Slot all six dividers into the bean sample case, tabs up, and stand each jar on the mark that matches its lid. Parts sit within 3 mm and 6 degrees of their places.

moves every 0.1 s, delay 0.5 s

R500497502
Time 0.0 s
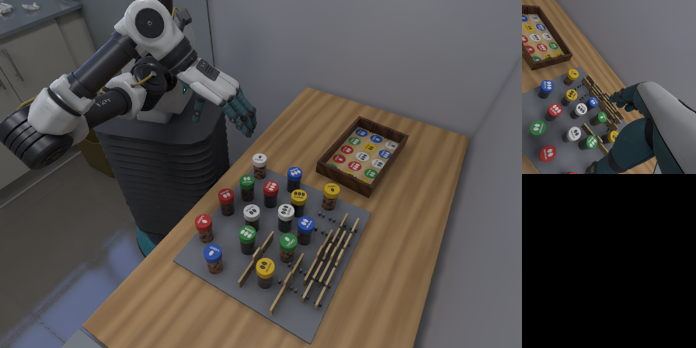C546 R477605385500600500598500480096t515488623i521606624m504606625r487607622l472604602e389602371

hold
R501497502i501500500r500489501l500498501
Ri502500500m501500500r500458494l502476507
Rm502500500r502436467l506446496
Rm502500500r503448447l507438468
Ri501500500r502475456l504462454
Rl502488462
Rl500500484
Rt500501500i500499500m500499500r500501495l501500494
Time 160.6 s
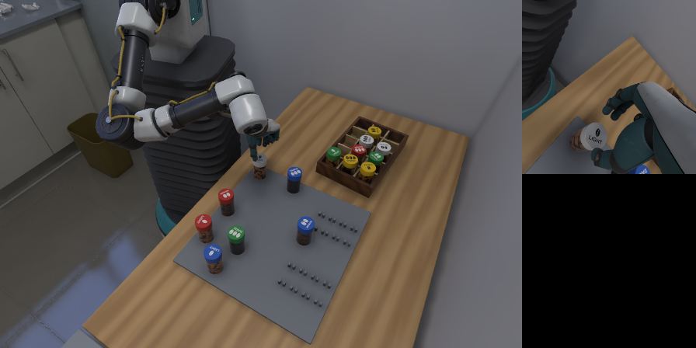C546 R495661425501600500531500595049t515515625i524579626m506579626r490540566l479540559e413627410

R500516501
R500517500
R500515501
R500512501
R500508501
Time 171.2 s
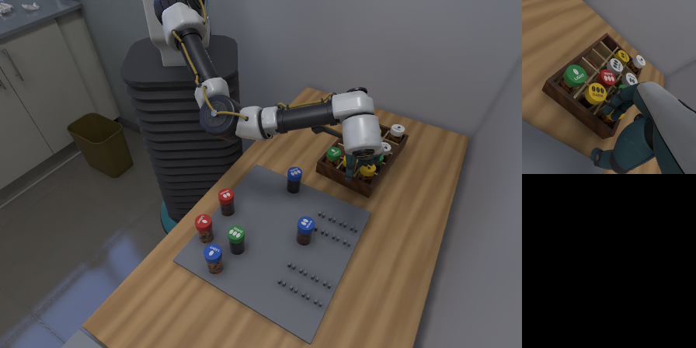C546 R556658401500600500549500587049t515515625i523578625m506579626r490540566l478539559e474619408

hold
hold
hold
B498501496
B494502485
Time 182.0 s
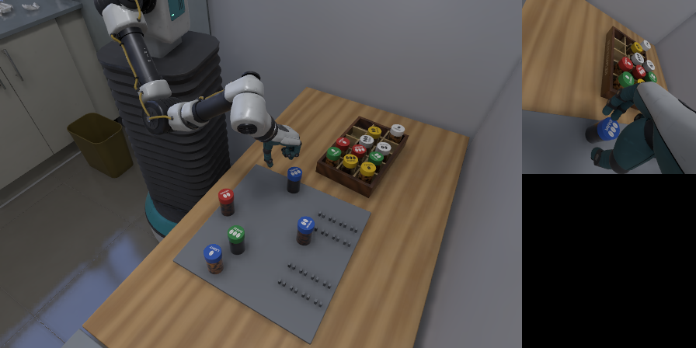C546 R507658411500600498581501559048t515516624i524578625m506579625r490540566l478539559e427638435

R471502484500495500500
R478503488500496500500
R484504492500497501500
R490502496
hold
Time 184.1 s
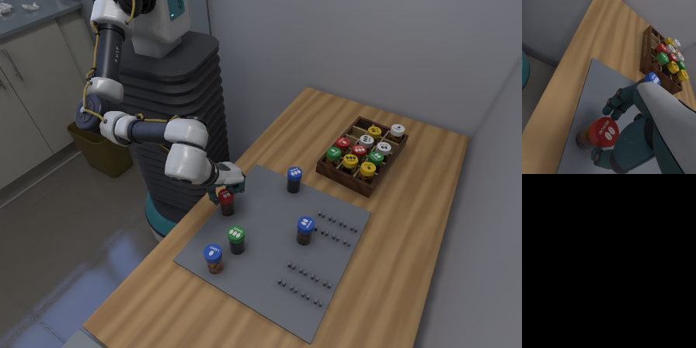C546 R473670390500600500568500573048t515516624i524578625m506579625r490540566l479539560e397627420

Rt500504500i500496500m500495500
Rt500504500i500496500m500495500
Rt500499500i500496500m500499500
Rt500504499i499500500m500499499r500500499l500500499
Rt500509498i499498499m500497498r500500497l500500498
Rt501514497i499497499m500495498l500500497
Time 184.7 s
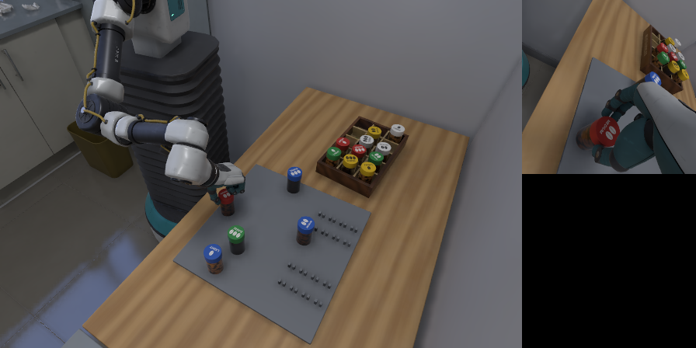C546 R473670390500600500568500573039t515520624i524573625m506574625r490540566l479539560e397627420

R499496501t501512498i500495499r500500497l501500497
R500487502m500494499r500500497
R501475502r500500497l501501497
R507464506500502499500r500500497
R515458511500504500500r500500497l500500498
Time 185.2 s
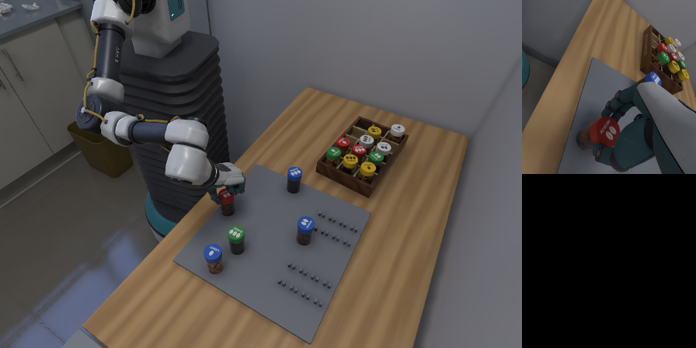C546 R473670390500600500568500573036t515521624i523572625m506572625r490540565l479539558e397627420

R528459521500506500500i499495499r500500497l500500498
R540465529500508500500
R550475535500509500500
R555484539500509500500r499501498l500501499
R558491540500508500500
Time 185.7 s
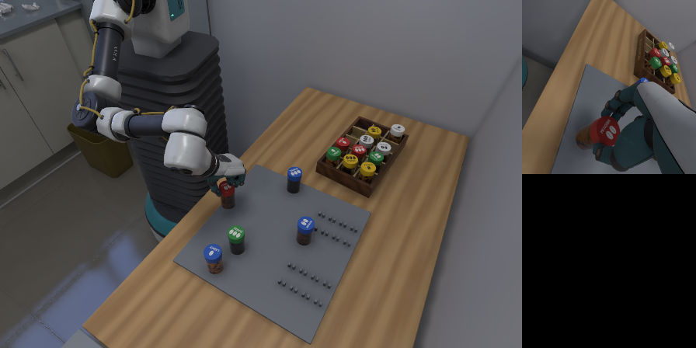C546 R475661391500600500570500572035t515522624i524572625m506572625r491540560l479540554e396624418

R559495541500508499500
R559497541500508499500
R558498542500509500500r500502499l500501499
R557498541499509500500
R558498541499509500500
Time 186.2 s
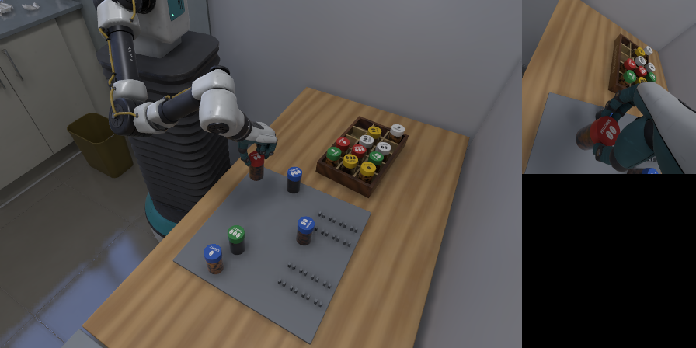C546 R496648406500600500579500562035t515522624i524572625m506572625r490540557l479540552e414631424

R557498541499508499500
R556498540499508499500
R554498538499508499500
R549498534499508500500
R544498530500507499500
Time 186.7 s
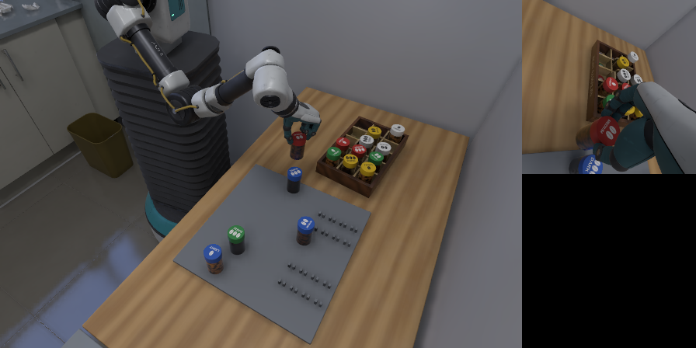C546 R525648425500600500587500550035t515522624i524572625m506572625r490542556l478542551e445637446

R538499526500506499500
R533499522499505499500
R528499519499504499500
R522499516499504499500
R516499512
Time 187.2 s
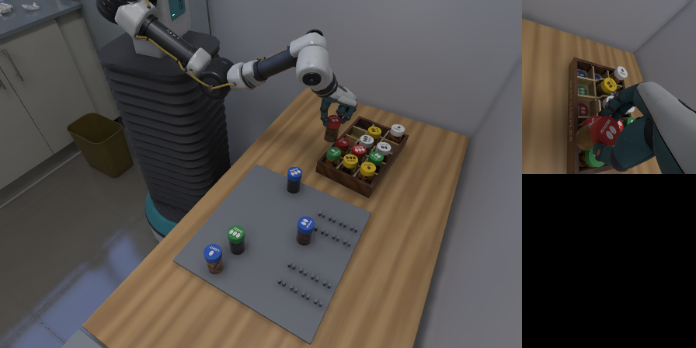C546 R551648443499600500592501538035t515522624i524572625m506572625r490543556l478542551e465628467

R509498508
hold
hold
hold
hold
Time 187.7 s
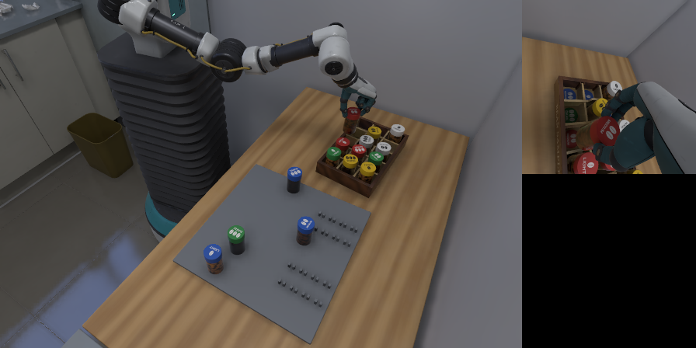C546 R566648452500600500595500531035t515522624i524572625m506572625r490543556l478542551e474618474

R499510501
R499522500
R499533500
R499535501
R499534502
R499529502
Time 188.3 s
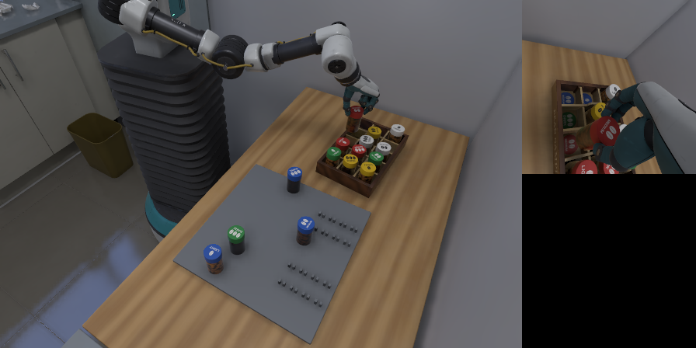C546 R568648454500600500595500531035t515522624i524572625m506572625r490543556l478542551e475616475

R499520501
R499515501
R499507501500501500500
hold
hold
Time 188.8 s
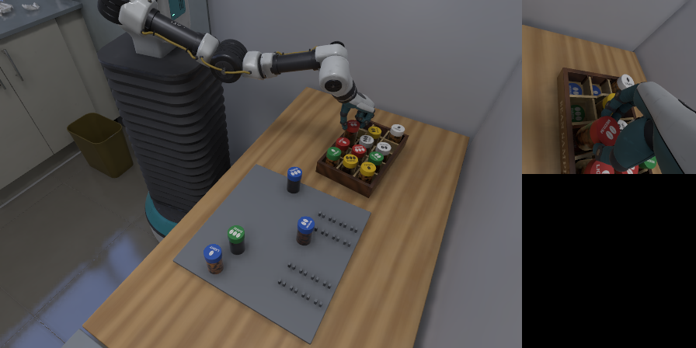C546 R568663453500600500595500531035t515522624i524572625m506572625r490543556l478542551e473619475

hold
Rt500508499i500496500m500495499
Rt500503500i500499500m500498500
Rt500499500i500501500m500501500
R499496501t500497500i500504500m500503500
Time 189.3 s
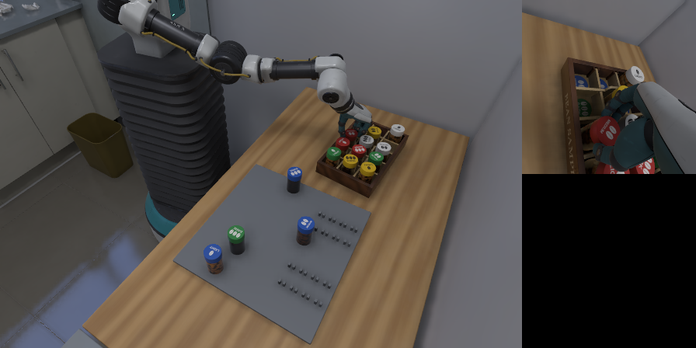C546 R568670453500600500595500530035t515522624i524572625m506572625r490543556l478542551e473620475

R499487501t500495500i500505500m500505500
R498477500t500495500i500505500m500506500r500500503l500499504
R490471492m500504500r500499504l500499503
R481472482r500498507l501498506
R469480469r500499504l500500503
R461488460m500499500r500500504l500500503
R455495454r500500502l500500502
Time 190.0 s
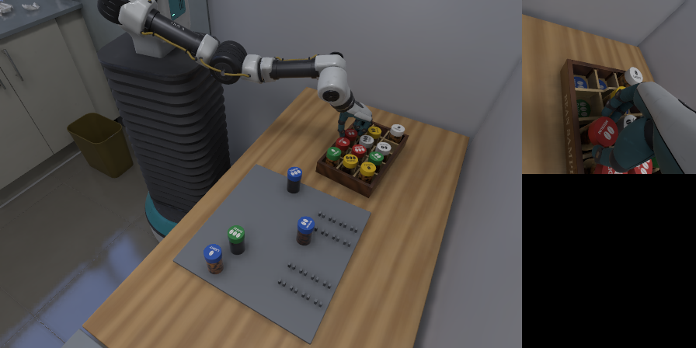C546 R568667453500600500595500530043t515518625i524576625m506576626r490543556l478542551e473620475

R454497452r500500502
R453499451r500500502
R453499451r500500502l501500501
R453499450r500499501
R453498451r500499501
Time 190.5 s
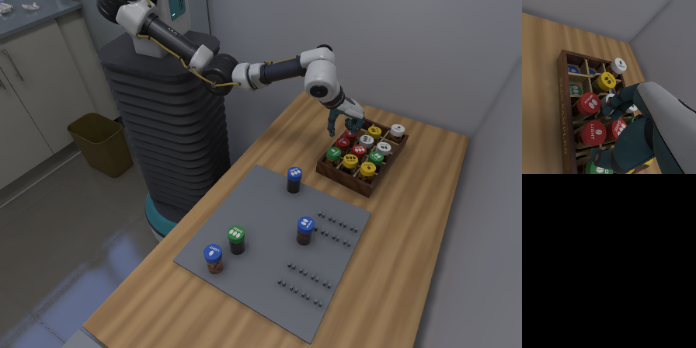C546 R555658440501600500595500530048t515515624i524578625m506579626r490541563l478540557e467627470

R453498451l500499501
R452498451500501500500
R452498450
R453498451
R454498452
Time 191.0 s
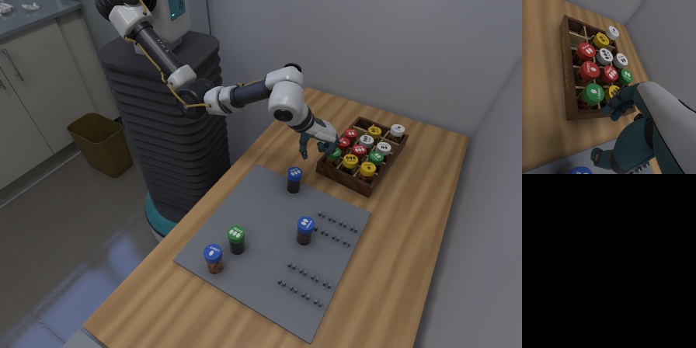C546 R533658416501600500595500530048t515515624i524578625m506578626r490540566l479540559e451635452

R454499452
R457498456
R460499459
R466499465
R469500468
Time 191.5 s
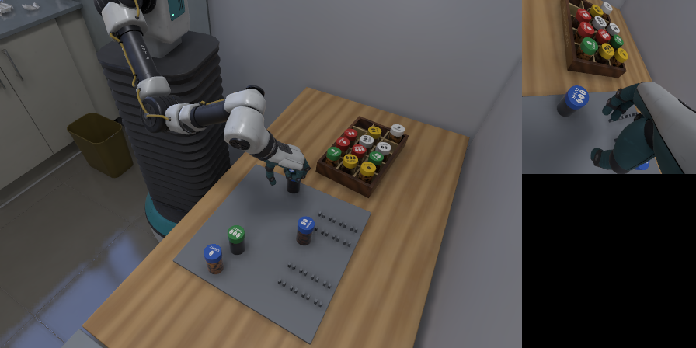C546 R510658392501600500596499530048t515515624i524578625m506578626r490540566l479539560e431634433

R474500473
R477501477
R482502483
R486504488500501501500
R492502495
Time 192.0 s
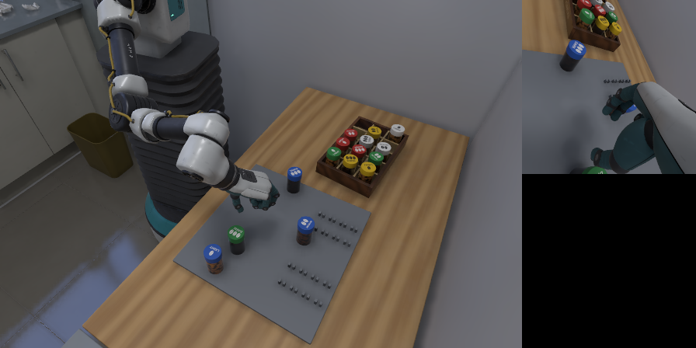C546 R490658371501600500596499529048t515515624i524578625m506578626r490540566l479539560e417625421

hold
R499498502
hold
hold
R500505501
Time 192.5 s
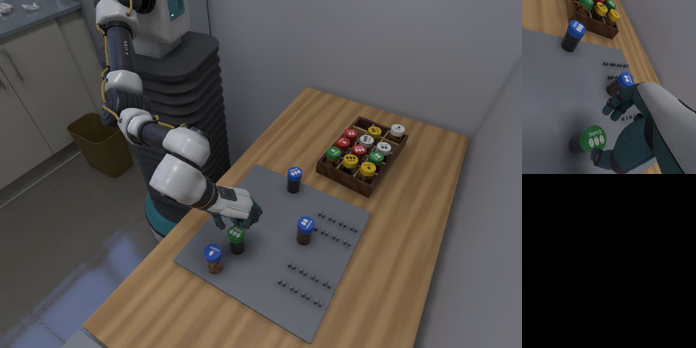C546 R481660361500600500596500529048t515515624i524578625m506578626r490540566l479539560e415620417

R500512500
R500517500
R499516501
R499513502
R499510502
R499504502
hold
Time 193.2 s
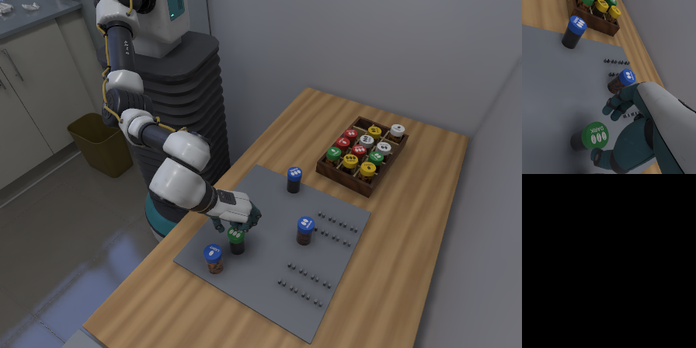C546 R481663361500600500596500529048t515515624i524578625m506578626r490540566l479539560e416620417

hold
hold
hold
hold
hold
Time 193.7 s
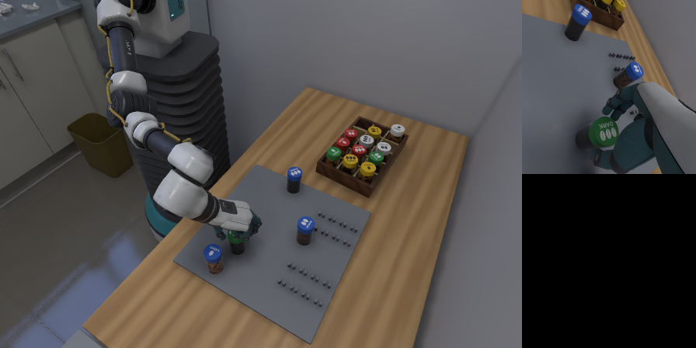C546 R481670360500600500596500529048t515515624i524578625m506578626r490540566l479539560e417621418

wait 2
Rt500505500i500495500m500494500
R499498502
Rt500505500i500495500m500494500
Rt500505500i500495500m500494500
Ri500495500m500494500
Rt500499500i500495500m500499499
Rt500503499i499499500m500498499
Rt500509498i499499499m500496498r500500498l500501499
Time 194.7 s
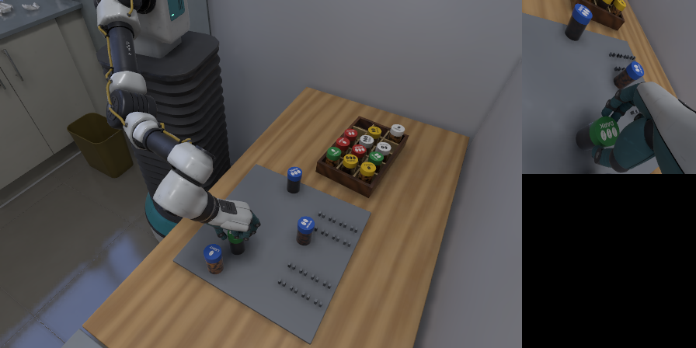C546 R481670360500600500596500529040t515519625i524574625m506573626r490540566l479539560e417621418

Rt501514497i499497499m500494498r500500497l501500497
R500496502t501512498
R500487503i500495499r500500497l501501497
R501476504r500500497l501501497
R504465507r500500497
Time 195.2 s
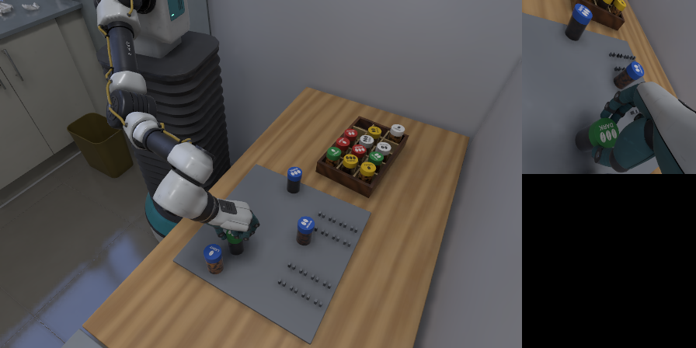C546 R481670360500600500596500529037t515519625i524570626m506571626r490540566l479539560e417621418

R511459514500501499500t500512498m500493498r500500497l500500498
R522459524500502499500i499495499r500500497l500500498
R532464535500503500500l500500498
R541474543r500501498l500501498
R546482548500502500500
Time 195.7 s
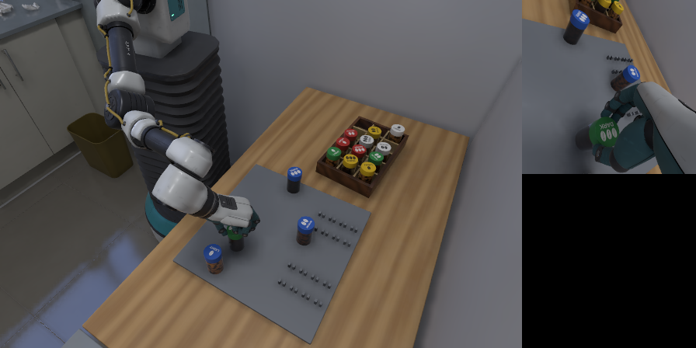C546 R482665361500600500596500529035t516521624i524570625m506571625r490540562l479540555e416621418

R549490550500503500500
R548495550500503500500r499501499l500501499
R549498551500503500500
R548498550
R549498550500502500500t501512498r500501499
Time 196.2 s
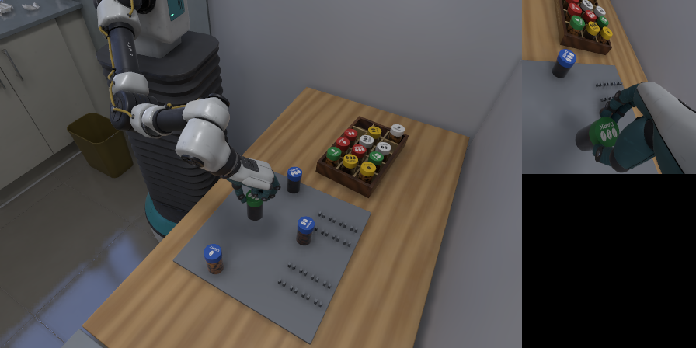C546 R495649375500600500597500526035t515521624i524570625m506571625r490540558l479540552e418623420

R549497550500503499500
R548498550500503499500
R547498549500503500500
R544498546500502500500
R541498543499502500500
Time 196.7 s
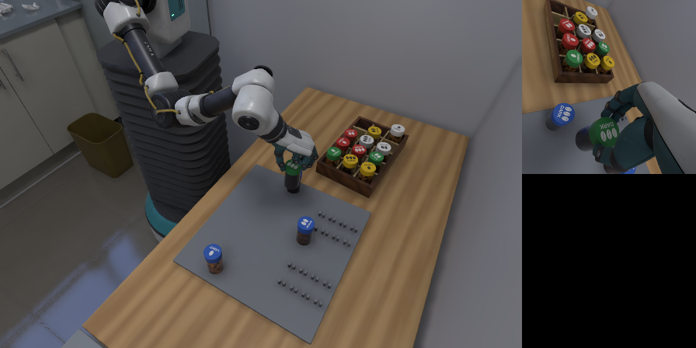C546 R519648398500600500598500521035t515521624i524570625m506571625r490541557l478542551e438631434

R535498537499502499500
R532497534
R527498529500502500500
R523498525
R518498520
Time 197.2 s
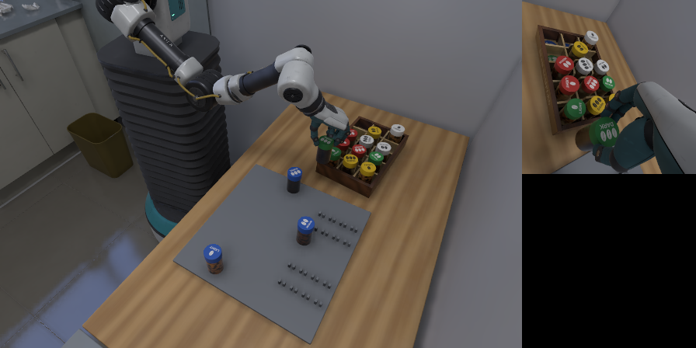C546 R543648421500600501599500517035t515521624i524570625m506571625r490542556l478542551e458630454

R513498515
R507497509
R502498504500501499500
hold
hold
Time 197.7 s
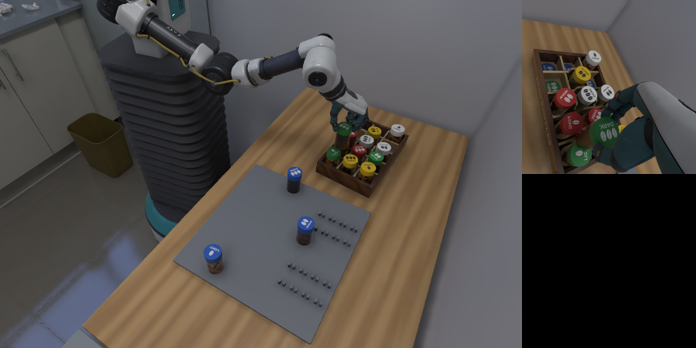C546 R557648435500600500599500514035t515521624i524570625m506571625r490542556l478542551e468624466

hold
hold
hold
hold
hold
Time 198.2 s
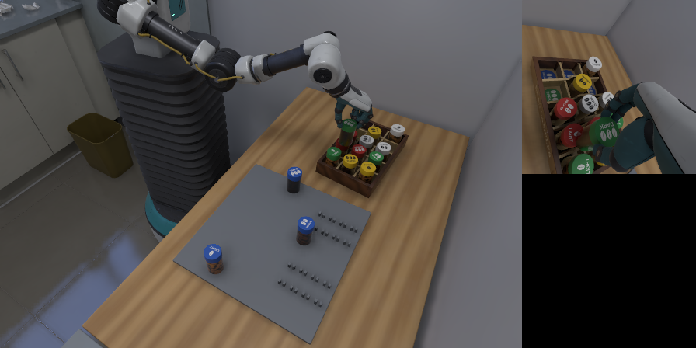C546 R560648438501600500599499513035t515521624i524570625m506571625r490542556l478542551e470622469

B501500505
B502500519
B503499537
R501499502 B503499550
B503499551
B503500542
B502500526
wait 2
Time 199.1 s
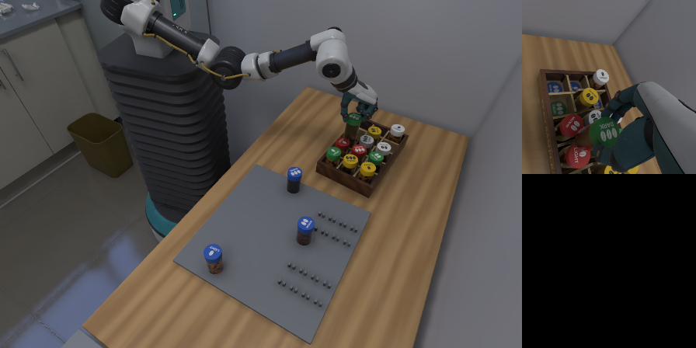C546 R567648448501600500598499520035t515521624i524570625m506571625r490542556l478542551e474622471

hold
hold
hold
hold
hold
